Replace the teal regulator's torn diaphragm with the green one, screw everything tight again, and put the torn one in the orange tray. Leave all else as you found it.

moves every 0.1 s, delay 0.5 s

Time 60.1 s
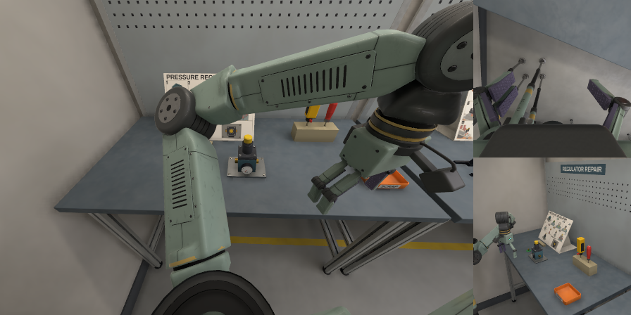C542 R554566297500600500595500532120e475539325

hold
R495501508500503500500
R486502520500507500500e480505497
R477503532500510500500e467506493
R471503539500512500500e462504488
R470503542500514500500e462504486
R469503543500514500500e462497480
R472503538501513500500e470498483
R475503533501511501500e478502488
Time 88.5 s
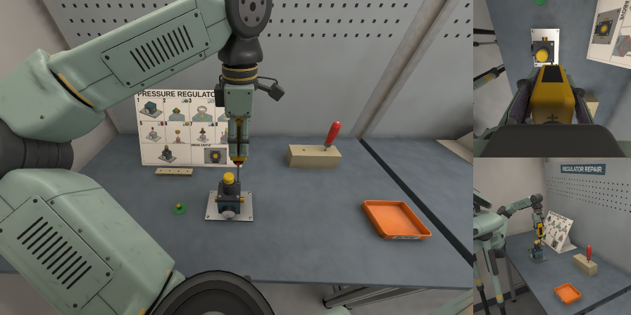C542 R501559330500600500503500600041e429531287

R500507501
hold
hold
hold
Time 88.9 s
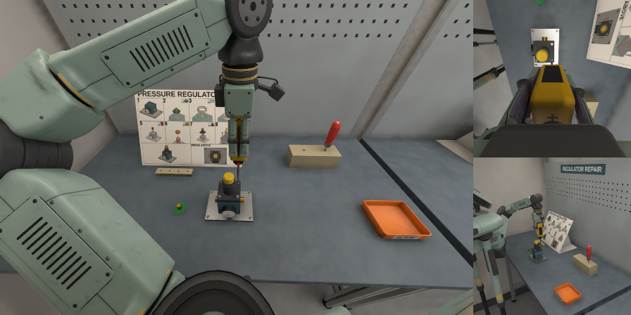C542 R501558330500600501503499600041e429531287

R500507501
hold
hold
hold
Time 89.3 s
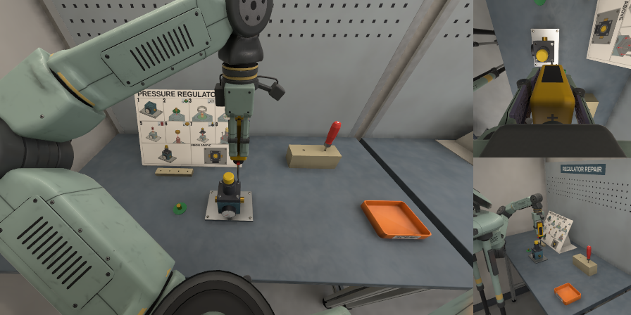C542 R501558330500600501503499600041e429531287

R500507501
hold
hold
hold
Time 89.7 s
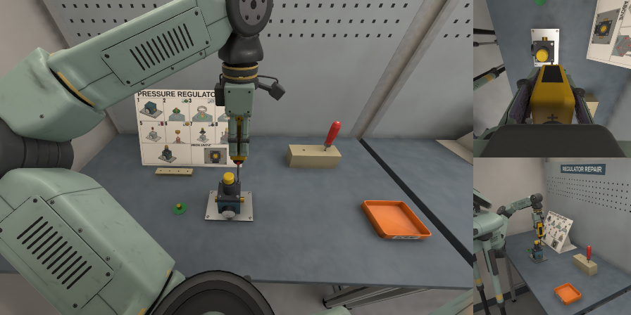C542 R501558330500600501503499600041e429531287

hold
hold
hold
hold
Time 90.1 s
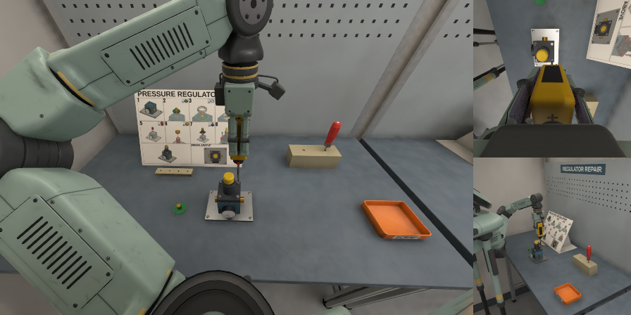C542 R501558330500600500503500600041e429530287

hold
hold
R499499500
R501490501
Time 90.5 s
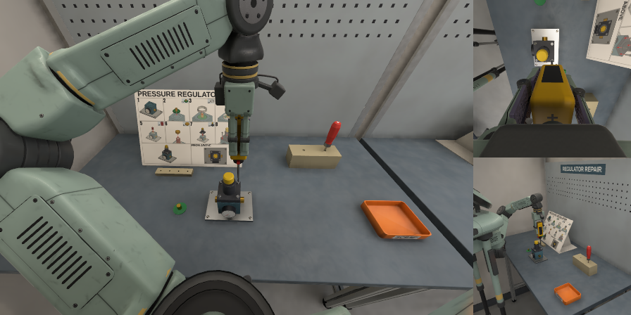C542 R501558330500600501503499600041e429530287

R508484506
R517484511
R531492521e527494529
R541499529e534501541
